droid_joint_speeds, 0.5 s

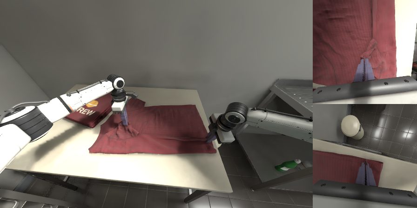R joints 72 60 -91 110 69 -72 -37, 449 -287 30, 15 0 -99, -99 0 -15, 3. L joints 73 25 -76 65 77 -94 128, 544 185 59, -12 0 -99, -99 0 12, 4. Torso joints 404. Base. Head 0 42. Camera 154 0 560, 74 0 -67, 0 -100 0

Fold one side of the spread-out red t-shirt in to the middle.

[0.00, 0.00, 0.00, 0.00, 0.00, 0.00, 0.00, 1.00, 0.06, 0.23, 0.10, 0.57, 0.04, -0.16, 0.33, 1.00, 0.000, 0.000, 0.000, 0.000, 0.00, 0.00]
